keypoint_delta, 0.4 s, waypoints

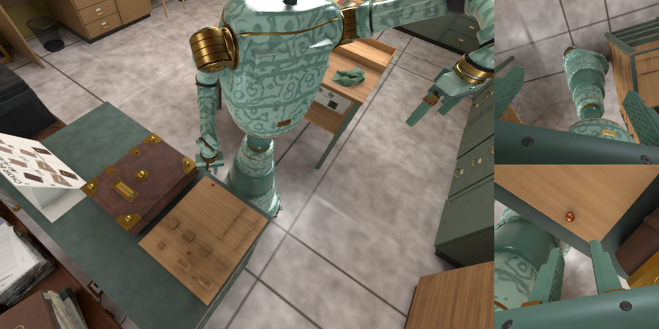R -83 919 545, 0 100 0, -98 0 -21, 29. L 503 410 443, 0 100 -1, -91 0 -42, 110. Base. Camera 1008, 7 84 54, 100 -8 0

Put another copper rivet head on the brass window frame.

R507527498500500498499500503 L499500501501499499501499499 B500500500
